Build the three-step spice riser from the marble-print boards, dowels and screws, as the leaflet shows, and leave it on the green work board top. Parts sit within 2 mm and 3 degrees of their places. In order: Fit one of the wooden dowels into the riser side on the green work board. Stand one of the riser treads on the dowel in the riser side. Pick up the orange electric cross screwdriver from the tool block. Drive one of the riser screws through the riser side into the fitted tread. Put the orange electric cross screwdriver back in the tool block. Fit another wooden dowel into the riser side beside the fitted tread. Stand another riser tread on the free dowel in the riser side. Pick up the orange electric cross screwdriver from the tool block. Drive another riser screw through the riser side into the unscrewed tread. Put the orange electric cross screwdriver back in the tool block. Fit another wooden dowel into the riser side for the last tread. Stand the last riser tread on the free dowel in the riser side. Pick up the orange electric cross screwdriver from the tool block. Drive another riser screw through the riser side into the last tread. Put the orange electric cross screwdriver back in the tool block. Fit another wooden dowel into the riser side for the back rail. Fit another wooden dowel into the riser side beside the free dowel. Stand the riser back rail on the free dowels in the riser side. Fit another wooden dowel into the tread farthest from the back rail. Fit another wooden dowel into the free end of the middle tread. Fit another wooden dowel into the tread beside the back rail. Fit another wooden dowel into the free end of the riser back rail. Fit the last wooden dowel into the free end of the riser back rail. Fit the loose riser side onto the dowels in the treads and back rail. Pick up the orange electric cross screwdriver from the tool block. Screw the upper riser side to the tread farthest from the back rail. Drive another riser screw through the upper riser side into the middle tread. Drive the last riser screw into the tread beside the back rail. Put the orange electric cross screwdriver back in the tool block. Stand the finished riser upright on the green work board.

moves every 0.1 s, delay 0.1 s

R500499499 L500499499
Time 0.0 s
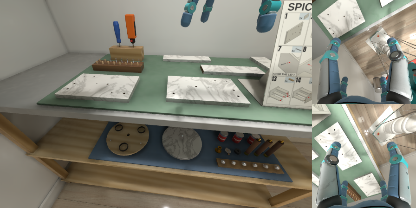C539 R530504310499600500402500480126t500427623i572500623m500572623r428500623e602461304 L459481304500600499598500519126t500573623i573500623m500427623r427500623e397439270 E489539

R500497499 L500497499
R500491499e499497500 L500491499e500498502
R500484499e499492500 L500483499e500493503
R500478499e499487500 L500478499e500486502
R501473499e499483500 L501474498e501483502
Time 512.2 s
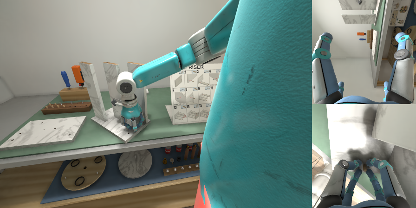C530 R476590353503600508594495532020t500483623i517500623m500517623r484500623e541508353 L418572256477498597569570518126t500586615i586500615m500414615r414500615e454549141 E441530

R497478497
R493468495
R486459490
R480455487
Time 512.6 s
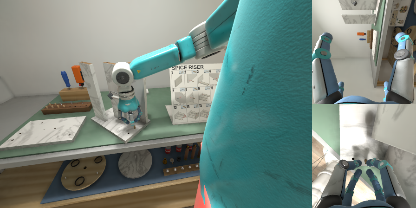C530 R473580352502600509594495532020t500483623i517500623m500517623r484500623e541504354 L418572256477498597569570518126t500586615i586500615m500414615r414500615e454549141 E441530

R478453485
R477454484
R477455484
R480459485
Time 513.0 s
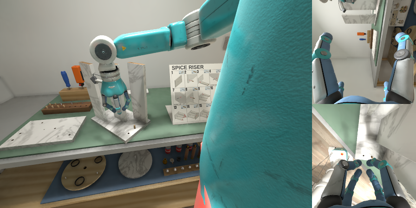C530 R463560345502600509594495532020t500483623i517500623m500517623r484500623e534497356 L418572256477498597569570518126t500586615i586500615m500414615r414500615e454549141 E441530

R486470489
R491480494
R496490497
hold
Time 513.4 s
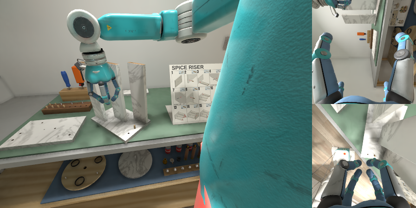C530 R458549342503600509594495532020t500483623i517500623m500517623r484500623e527493356 L418572256477498597569570518126t500586615i586500615m500414615r414500615e454549141 E441530

hold
hold
hold
hold
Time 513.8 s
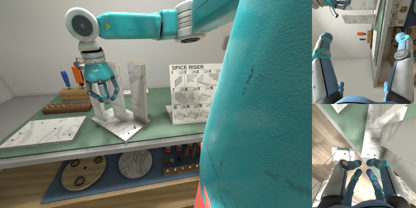C530 R458549341503600509594495532020t500483623i517500623m500517623r484500623e526492356 L418572256477498597569570518126t500586615i586500615m500414615r414500615e454549141 E441530

hold
R501500500
hold
hold
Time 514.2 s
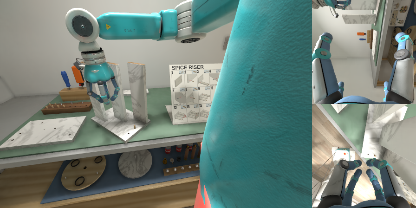C530 R458549341503600509594495532020t500483623i517500623m500517623r484500623e527493356 L418572256477498597569570518126t500586615i586500615m500414615r414500615e454549141 E441530

hold
B503500503
B511500512
B523501526
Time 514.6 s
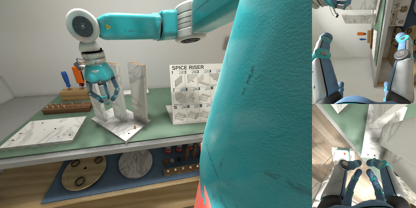C530 R458549342502600509594495532020t500483623i517500623m500517623r484500623e527493356 L418572257477497597569570518126t500586615i586500615m500414615r414500615e454549141 E441530

R496500500 B534501540
L497500500 B545501551
B554502562
L499500500 B559504570
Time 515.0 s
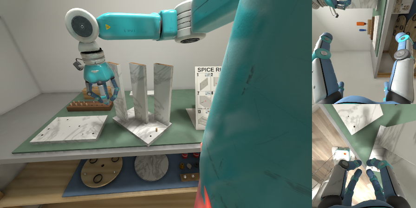C530 R457549341502600509594495532020t500483623i517500623m500517623r484500623e531493354 L418572256477497597569570518126t500586615i586500615m500414615r414500615e454549141 E441530

R498499500 B563505573
B565507571
L499499499 B563508563
B560509554
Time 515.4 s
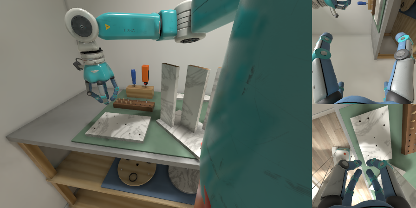C530 R457549341503600509594495532020t500483623i517500623m500517623r484500623e534493353 L418572256477498597569570518126t500586615i586500615m500414615r414500615e454549141 E441530

B553510539
B544511525
R503498499 B534512513
R505498499 L503498500 B521513501
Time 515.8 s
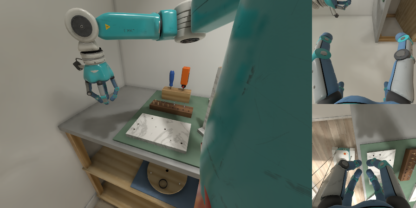C530 R457549341503600509594494532020t500483623i517500623m500517623r484500623e530493354 L418572256477498597570570518126t500586615i586500615m500414615r414500615e455548140 E441530

B508514488
hold
hold
hold
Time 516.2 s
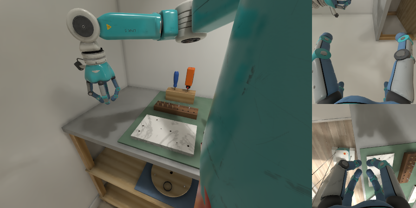C530 R458549341503600509594495532020t500483623i517500623m500517623r484500623e526493356 L418572256477497597569570518126t500586615i586500615m500414615r414500615e454549141 E441530

R498499500 L499499500
hold
hold
hold
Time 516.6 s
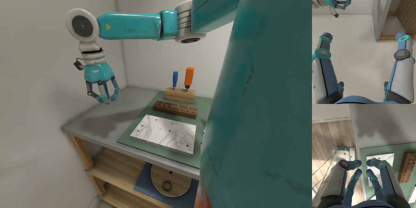C530 R458549341503600509594495532020t500483623i517500623m500517623r484500623e527493356 L418572256477498597569570518126t500586615i586500615m500414615r414500615e454549141 E441530

hold
hold
R504501505500504500500 B500500500
R510504512500510500500
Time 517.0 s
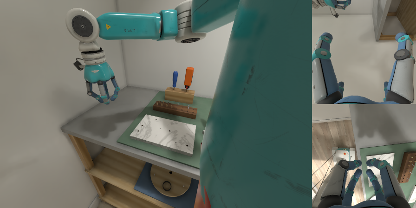C530 R458549342503600509595495532020t500483623i517500623m500517623r484500623e527493356 L418572256477498597569570518126t500586615i586500615m500414615r414500615e454549141 E441530

R517508523499517501500
R525511532498525501500
R530514537498530501500
R531516542499532500500
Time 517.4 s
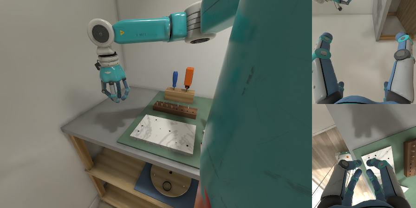C530 R466553352504600506600496502020t500483623i517500623m500517623r484500623e534493357 L418572256477498597569570518126t500586615i586500615m500414615r414500615e454549141 E441530

R531516544499534499500
R532517544499535499500
R534517545500535499500
R536518547500537499500
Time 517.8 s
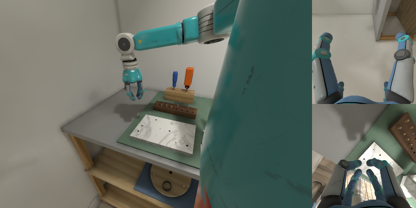C530 R480561371507600501588494453020t500483623i517500623m500517623r484500623e545493358 L418572256477498597569570518126t500586615i586500615m500414615r414500615e454549141 E441530

R534517546500536499500
R533517544500534498500
R530515540500531497500
R526513535500527497500
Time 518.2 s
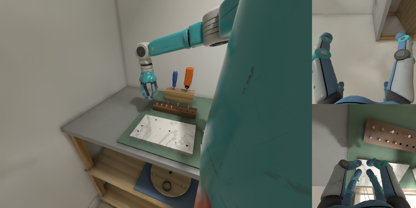C530 R495570391509599496552492415020t500483623i517500623m500517623r484500623e550495357 L418572256477498597569570518126t500586615i586500615m500414615r414500615e454549141 E441530

R518509526501520498500
R512505516501513499500
R506502507
hold
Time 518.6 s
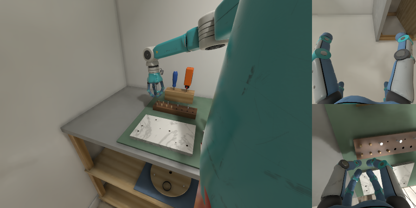C530 R502574401511599494527491404020t500483623i517500623m500517623r484500623e547497357 L418572256477498597569570518126t500586615i586500615m500414615r414500615e454549141 E441530

hold
hold
hold
hold
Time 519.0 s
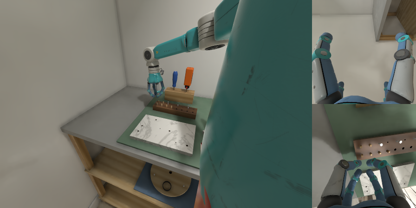C530 R502574401511599494527491404020t500483623i517500623m500517623r484500623e546498357 L418572256477498597569570518126t500586615i586500615m500414615r414500615e454549141 E441530

hold
R500498500
hold
hold
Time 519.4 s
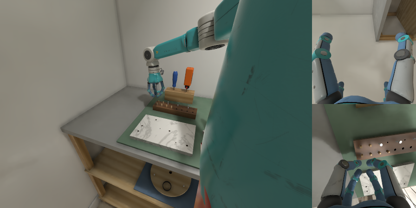C530 R502573401511599494527491404020t500483623i517500623m500517623r484500623e546498357 L418572256477498597569570518126t500586615i586500615m500414615r414500615e454549141 E441530

hold
R500502500500501500500
R501507500
R502514501500501500500
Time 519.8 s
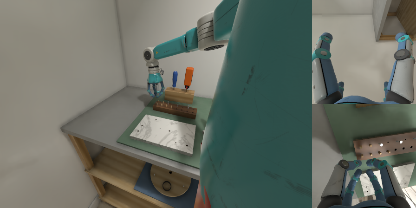C530 R501574401511599494526491404020t500483623i517500623m500517623r484500623e546498357 L418572256477498597569570518126t500586615i586500615m500414615r414500615e454549141 E441530

R503520501500501500500
R502521501501501500500
R502520501501501500500
R502516501
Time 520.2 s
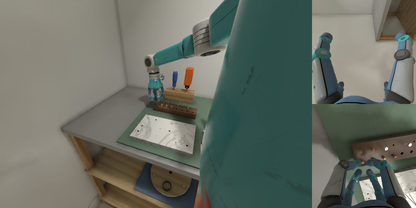C530 R502583402511599494525492404020t500483623i517500623m500517623r484500623e543502355 L418572256477498597569570518126t500586615i586500615m500414615r414500615e454549141 E441530

R501511500
R500507499
R500503500
hold
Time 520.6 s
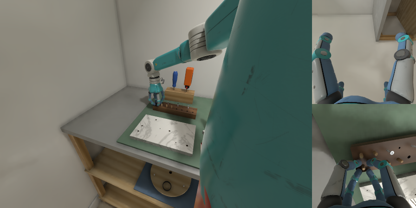C530 R502588402511599494525492403020t500483623i517500623m500517623r484500623e539505354 L418572256477498597569570518126t500586615i586500615m500414615r414500615e454549141 E441530

Rr499500500
hold
hold
Rt500499501
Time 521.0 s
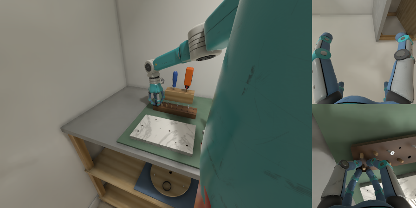C530 R502588402510599494525492403020t500484623i517500623m500517623r484500623e539505354 L418572256477498597569570518126t500586615i586500615m500414615r414500615e454549141 E441530

R501499499t500503501i495500500m500496500r503500501
Rt500504501r504500501
Rt500505500i494500500m500495500
Rt500506500i494500500m500495500r506500500
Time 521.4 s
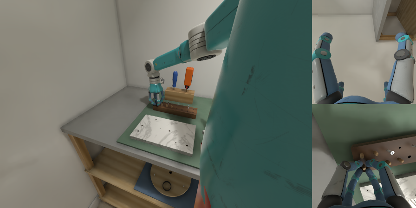C530 R502588402510599494525492403014t500487623i514500624m500514623r486500623e539505354 L418572256477498597569570518126t500586615i586500615m500414615r414500615e454549141 E441530

Rt500505500i494500500m500495500r506500500
Rt500505500i494500500m500495500r506500500
Rt500502500i497500499m500495500r506500500
Rt500503498i494500496m500495497r505500497
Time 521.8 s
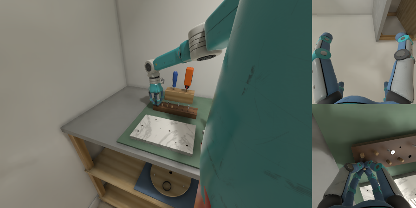C530 R502588402510599494525492403006t500492624i510500625m500510624r491500624e539505354 L418572256477498597569570518126t500586615i586500615m500414615r414500615e454549141 E441530

R500500499t500507496i489500493m500491494r509500494
Rt500509494i485500491m500488492r511500492
Rt500508495i486500492
R500495500
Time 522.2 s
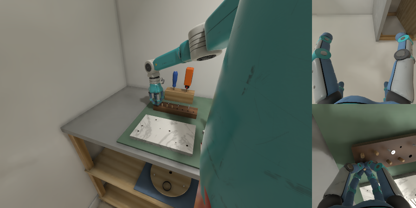C530 R502588402511599494525492403003t500493623i509500623m500509623r492500623e539505354 L418572256477498597569570518126t500586615i586500615m500414615r414500615e454549141 E441530

R500491500i487500493
R500486500
R501481500
R501476500
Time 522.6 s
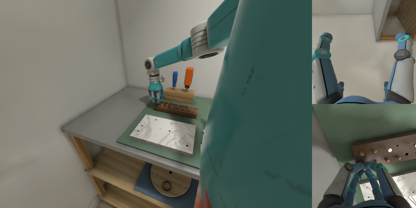C530 R502584402511599494525492403003t500493623i509500623m500509623r492500623e541504354 L418572256477498597569570518126t500586615i586500615m500414615r414500615e454549141 E441530

R501475499
R500483499
hold
R500498500
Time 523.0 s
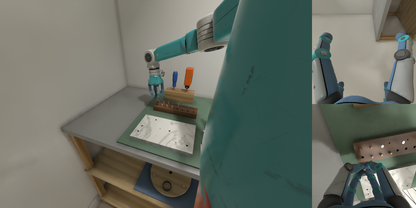C530 R502576402511599494525492403003t500493623i509500623m500509623r492500623e545499356 L418572256477498597569570518126t500586615i586500615m500414615r414500615e454549141 E441530

hold
hold
R499493498t500511493i480500488m501483489r517500490
R496486497t500516490i474500482m501476484r523500484
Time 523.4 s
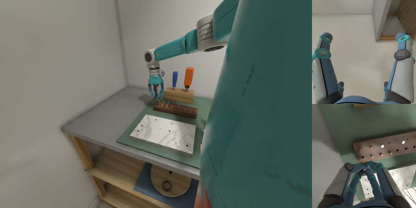C530 R502576402511599494525492403003t500493623i509500623m500509623r492500623e546499356 L418572256477498597569570518126t500586615i586500615m500414615r414500615e454549141 E441530

R493475494t500516489i474500481m501476483r523500483
R490465491m501476483
R487456489499500500500m501476483
R485451488t500515490m501476483
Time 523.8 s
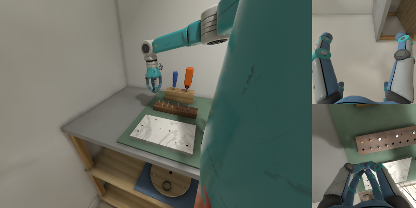C530 R499564399511599494525492403002t500494622i508500623m500509622r493500622e548494358 L418572256477498597569570518126t500586615i586500615m500414615r414500615e454549141 E441530

R485449487
R485449487
R485449487
R486450487
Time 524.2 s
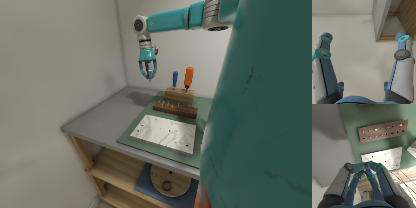C530 R492542394511599494525492403002t500494622i508500623m500509622r493500622e549484360 L418572256477498597569570518126t500586615i586500615m500414615r414500615e454549141 E441530

R487454488
R489461491m501476482r522500484
R491471493
R495482495m501476482
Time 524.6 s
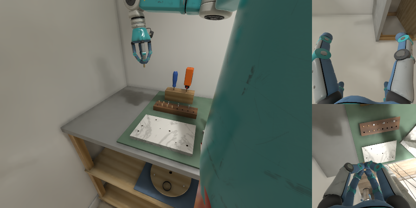C530 R486524389511599494525492403002t500494622i508500623m500509622r493500622e546477360 L418572256477498597569570518126t500586615i586500615m500414615r414500615e454549141 E441530

R498491497m501476482
Rm501476482
Rm501476482
Rm501476482
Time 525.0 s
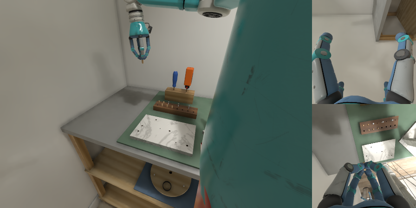C530 R485521388511599494525491403002t500494622i508500623m500509622r493500622e545475360 L418572256477498597569570518126t500586615i586500615m500414615r414500615e454549141 E441530

Rm501476482
Ri474501480m501476482 B497500495
Rm502476482 B492500486
R502498499500500501500m502476482r522501484 B487500473
